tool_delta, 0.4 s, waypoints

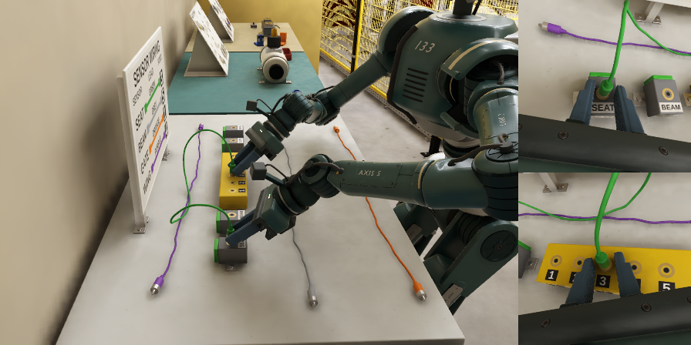R -55 512 1035, -72 65 -26, -33 1 94, 26. L -43 511 749, -75 66 12, 15 -1 99, 26. Base. Camera 568, 0 45 89, 100 0 0

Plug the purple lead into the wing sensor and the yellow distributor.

R503515438501494491500 L503499459500497506500
